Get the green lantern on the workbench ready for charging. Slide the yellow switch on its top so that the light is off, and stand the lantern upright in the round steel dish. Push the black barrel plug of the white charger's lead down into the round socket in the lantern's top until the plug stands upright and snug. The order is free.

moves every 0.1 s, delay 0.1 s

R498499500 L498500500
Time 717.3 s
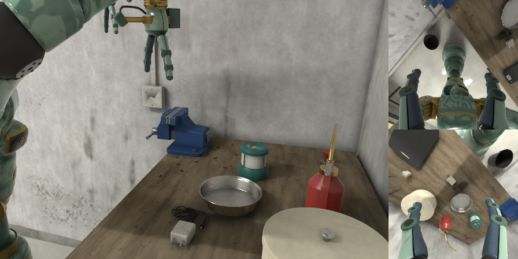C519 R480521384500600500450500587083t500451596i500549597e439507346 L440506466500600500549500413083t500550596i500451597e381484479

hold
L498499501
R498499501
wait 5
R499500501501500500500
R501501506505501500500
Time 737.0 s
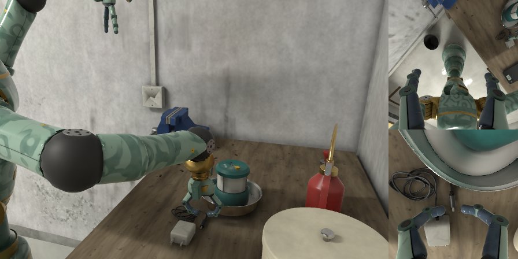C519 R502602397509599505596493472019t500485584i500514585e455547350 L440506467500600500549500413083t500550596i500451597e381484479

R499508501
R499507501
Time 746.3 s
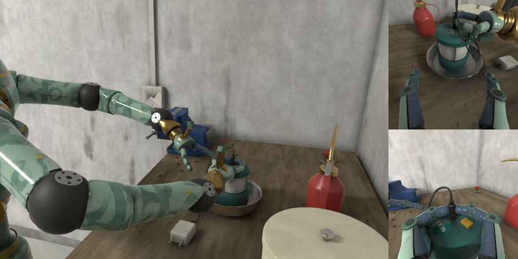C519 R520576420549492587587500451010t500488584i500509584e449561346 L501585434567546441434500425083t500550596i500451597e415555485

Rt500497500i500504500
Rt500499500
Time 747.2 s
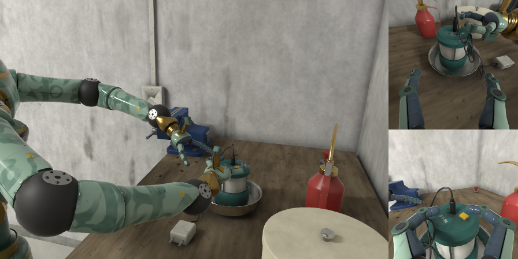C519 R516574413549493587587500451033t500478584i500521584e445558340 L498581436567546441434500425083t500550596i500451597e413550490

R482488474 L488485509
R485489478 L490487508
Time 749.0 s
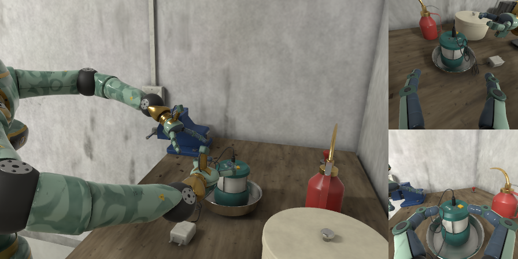C519 R510570404549493587587500451034t500478584i500522584e440551332 L494576439567546441434500425083t500550596i500451597e410545495

hold
hold
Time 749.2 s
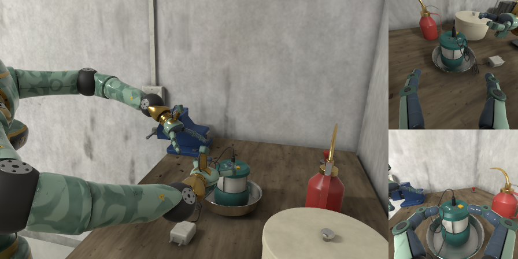C519 R510570404549493587587500451034t500478584i500522584e440551332 L494576439567546441434500425083t500550596i500451597e410545495

done
